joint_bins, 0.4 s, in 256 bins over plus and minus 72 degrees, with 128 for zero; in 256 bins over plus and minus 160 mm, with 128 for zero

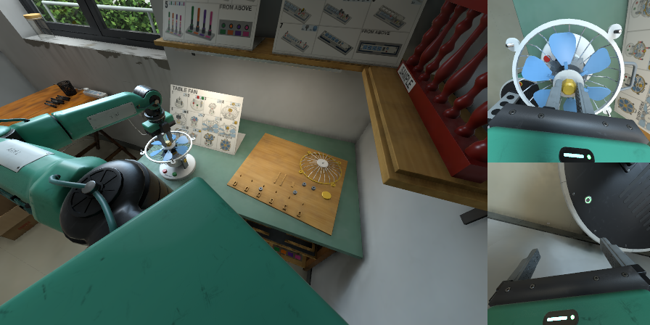R joints -52 10 -5 78 8 -26 44, -81 -305 435, 0 1 -100, 64 77 1, 110. L joints 101 118 -108 105 -97 84 88, 263 706 956, 0 0 -100, 99 15 0, 25. Torso joints 684. Base. Head 46 49. Camera 104 58 1473, 46 47 -75, 72 -70 0

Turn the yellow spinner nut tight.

128 128 128 128 128 128 128 255 125 127 129 127 130 127 42 0 128 128 128 128 128 128
